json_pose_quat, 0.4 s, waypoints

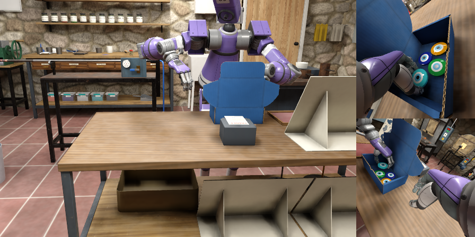R 505 -282 154, -2 19 -98, 89 46 7, 24, tips 15 27 125, 21 66 125, 4 66 125, -12 67 122. L 567 13 37, 5 4 -100, -63 78 0, 51, tips 15 -12 124, 24 -80 125, 6 -77 125, -10 -42 56. Base. Camera 1886 -407 416, -96 6 -29, 6 100 1
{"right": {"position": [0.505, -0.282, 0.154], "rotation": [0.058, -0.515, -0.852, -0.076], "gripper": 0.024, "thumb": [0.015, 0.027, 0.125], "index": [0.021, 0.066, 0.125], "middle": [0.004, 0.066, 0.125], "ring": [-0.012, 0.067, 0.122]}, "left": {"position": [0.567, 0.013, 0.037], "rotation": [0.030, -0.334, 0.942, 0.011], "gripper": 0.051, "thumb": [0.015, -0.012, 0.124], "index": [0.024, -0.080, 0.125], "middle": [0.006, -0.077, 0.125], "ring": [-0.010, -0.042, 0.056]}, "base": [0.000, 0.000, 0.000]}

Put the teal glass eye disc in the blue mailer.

{"right": {"position": [0.505, -0.282, 0.153], "gripper": 0.025, "index": [0.021, 0.067, 0.125]}, "left": {"position": [0.567, 0.015, 0.020], "rotation": [0.031, -0.334, 0.942, 0.010], "gripper": 0.037, "thumb": [0.015, -0.027, 0.123], "index": [0.023, -0.071, 0.125], "middle": [0.006, -0.070, 0.123]}}
